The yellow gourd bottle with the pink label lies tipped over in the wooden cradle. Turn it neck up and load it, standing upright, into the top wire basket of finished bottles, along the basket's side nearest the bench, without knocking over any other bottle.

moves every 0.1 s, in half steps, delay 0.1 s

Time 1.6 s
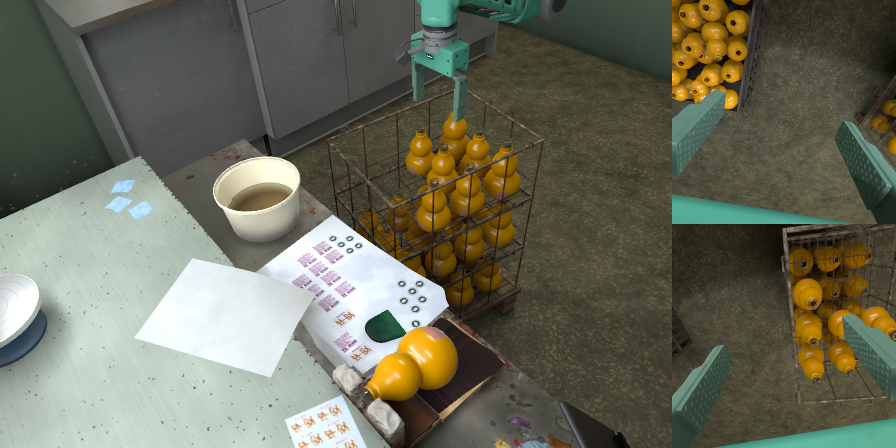C543 R536653496500600500440500580104e601624556 L634662366500600500440500580104e667624451

hold
B501503500
B504512500
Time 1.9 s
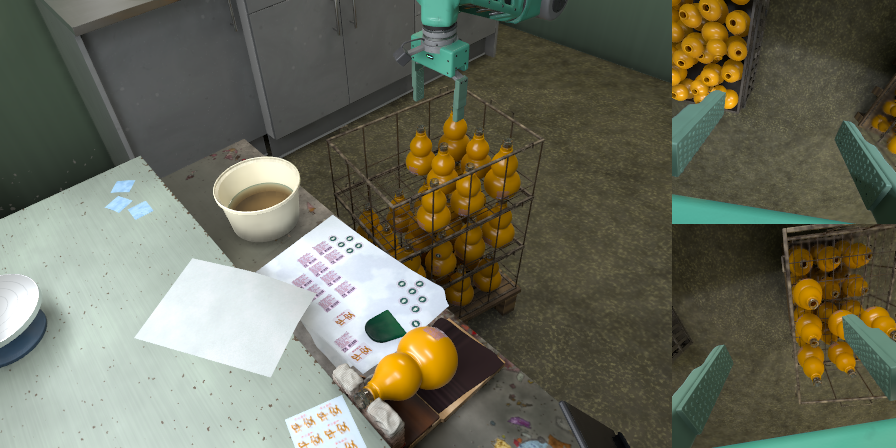C543 R536653496500600500440500580104e601624556 L634662366500600500440500580104e667624451

B507524500
B510536500
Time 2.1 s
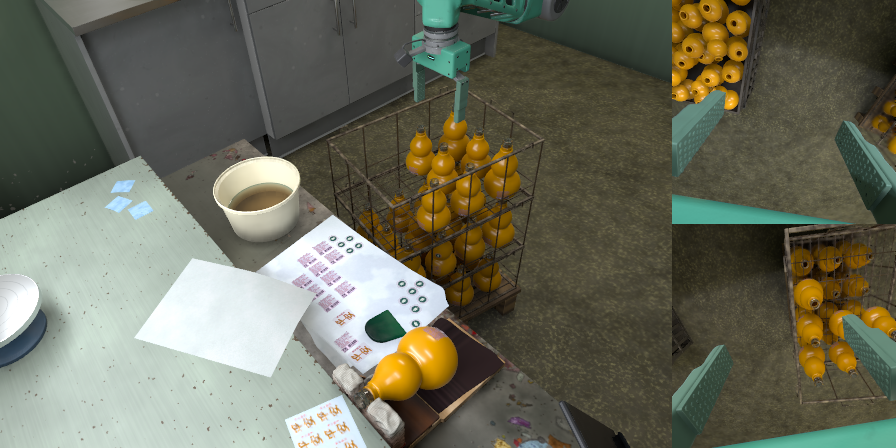C543 R537653493500600500440500580104e601624554 L634663364500600500440500580104e668624449

B513545499
B515553499
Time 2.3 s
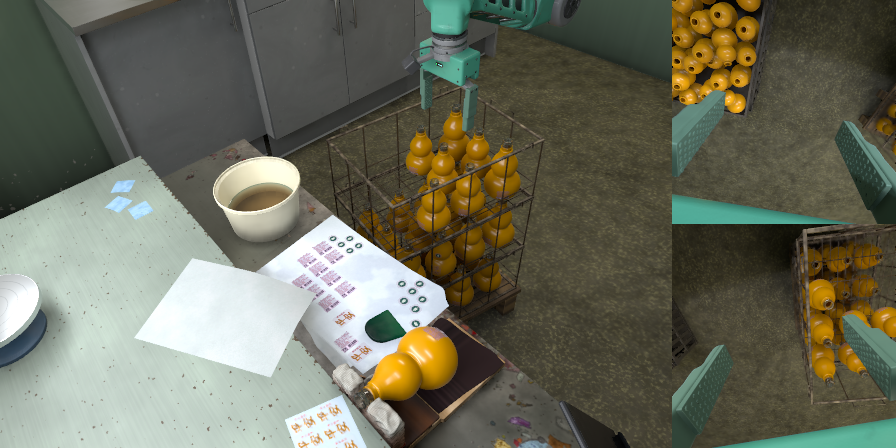C543 R541653484500600500440500580104e604624547 L638662355500600500440500580104e670624442

B517557500
B518560500
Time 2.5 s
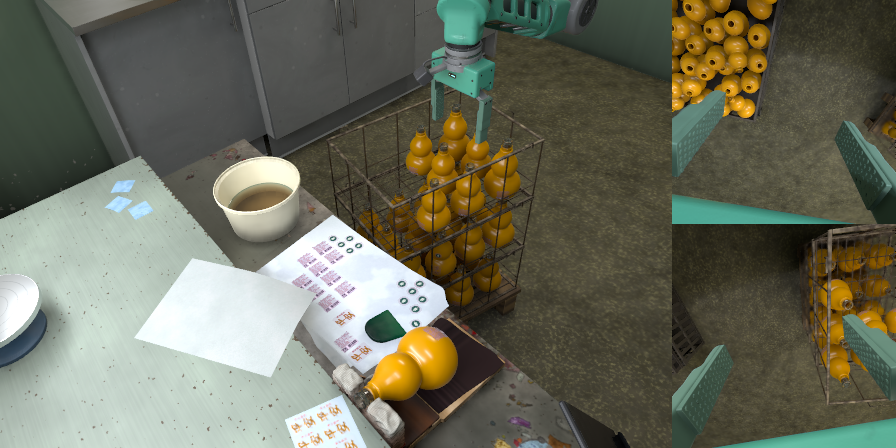C543 R545653472500600500441500580104e608624536 L642662343500600500440500580104e675624431

B518560499
B517558499
